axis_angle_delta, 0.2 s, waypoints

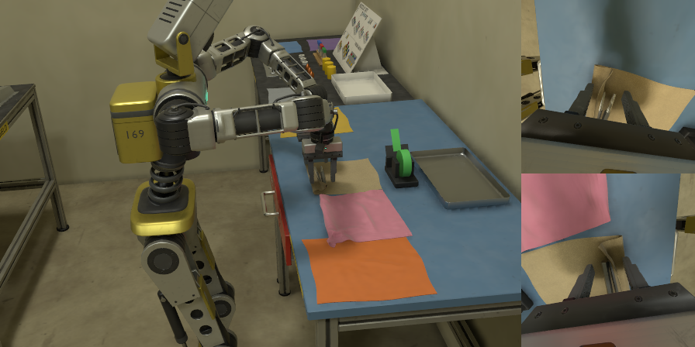R 423 85 911, -1 0 -100, -100 0 1, 52. L 425 219 911, 0 0 -100, 100 0 0, 52. Base. Camera 172 -1479 1713, 4 90 -44, 100 -7 -6

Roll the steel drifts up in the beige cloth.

right position: 0.0 0.5 -0.1; rotation: 1.00 -0.07 0.00 4.1; gripper: 5.2
left position: 0.0 -1.1 -0.4; rotation: -1.00 0.02 0.00 3.9
base: 0.0 0.0 0.0
